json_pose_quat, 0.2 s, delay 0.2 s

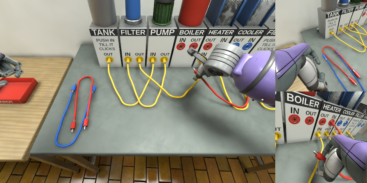R 539 -257 100, 18 15 -97, 72 -70 3, 2, tips 18 36 105, 18 60 108, 7 45 63, -10 43 55. L 425 397 191, -26 -42 -87, -96 18 21, 16, tips 17 -25 106, 17 -69 108, 6 -43 74, -10 -40 66. Base. Head 0 52. Camera 142 0 503, 62 0 -79, 0 -100 0
{"right": {"position": [0.539, -0.257, 0.100], "rotation": [0.032, -0.914, -0.389, -0.113], "gripper": 0.002, "thumb": [0.018, 0.036, 0.105], "index": [0.018, 0.060, 0.108], "middle": [0.007, 0.045, 0.063], "ring": [-0.010, 0.043, 0.055]}, "left": {"position": [0.425, 0.397, 0.191], "rotation": [0.245, 0.636, -0.729, 0.072], "gripper": 0.016, "thumb": [0.017, -0.025, 0.106], "index": [0.017, -0.069, 0.108], "middle": [0.006, -0.043, 0.074], "ring": [-0.010, -0.040, 0.066]}, "base": [0.000, 0.000, 0.000], "head": [0.000, 0.906]}

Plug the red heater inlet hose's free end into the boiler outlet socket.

{"right": {"position": [0.465, -0.237, 0.060], "rotation": [0.109, -0.784, -0.591, -0.151], "gripper": 0.000, "thumb": [0.021, 0.060, 0.089], "index": [0.024, 0.035, 0.089]}, "left": {"position": [0.425, 0.397, 0.192], "rotation": [0.244, 0.636, -0.729, 0.072], "index": [0.017, -0.068, 0.108]}, "head": [0.002, 0.906]}
